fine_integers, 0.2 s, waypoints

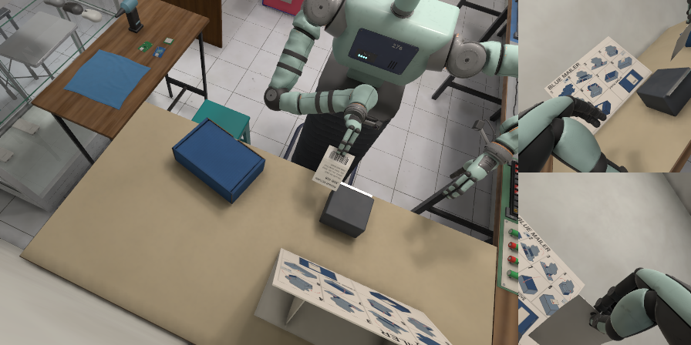R 503 -8 183, 85 -7 -53, 53 -4 85, 0, tips 13 32 104, 18 41 105, 4 42 105. L 460 298 171, 20 -24 -95, -93 25 -26, 75, tips 13 5 105, 18 -83 105, 3 -83 105. Base. Camera 1036 -100 905, -46 -11 -88, -39 92 9
50289,-752,18306,16582,15306,8536,0,1291,3227,10351,1850,4066,10501,385,4184,10472,46036,29791,17144,-18454,24679,-4898,7528,1267,469,10457,1781,-8329,10512,334,-8308,10487,0,0,0

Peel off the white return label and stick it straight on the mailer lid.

53505,-4765,18547,16747,15067,8380,0,1388,3959,10099,1727,3438,10243,397,3822,10286,46011,29888,17112,-18458,24674,-4903,7452,1314,493,10412,1780,-8311,10516,380,-8248,10523,0,7,1
